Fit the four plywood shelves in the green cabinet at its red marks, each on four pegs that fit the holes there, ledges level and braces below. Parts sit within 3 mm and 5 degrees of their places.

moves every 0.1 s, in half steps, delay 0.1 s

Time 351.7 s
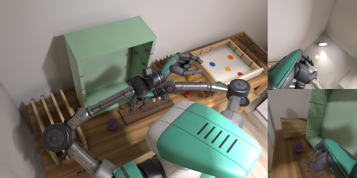C554 R531755402468585457406480529011t515529625i515565626m507544574r490540566l478539559e651702403 L572638383598489482486529405009t515470624i515435625m507457574r490460566l478461559e456683328

R577496532524472489500
R575498542523472491500
R573498553522470493500
R565498562523470494500
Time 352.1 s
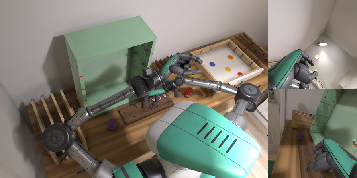C554 R548755409482593468402483506011t515529625i515565626m507544574r490540566l478539559e659701397 L572638383598489482486529405009t515470624i515435625m507457574r490460566l478461559e456683328

R556498568523470494500
R549502568522472495500
R540504567522472495500
R533508563522472495500e479494517
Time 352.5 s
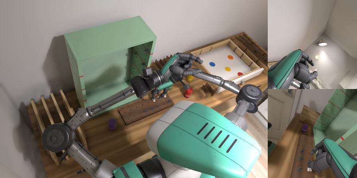C554 R561755424491598481402487482011t515529625i515565626m507544574r490540566l478539559e660701397 L572638383598489482486529405009t515470624i515435625m507457574r490460566l478461559e456683328

R525514553519472496500
R517522540517476497500
R511534524511484498500
R508536510506492499500
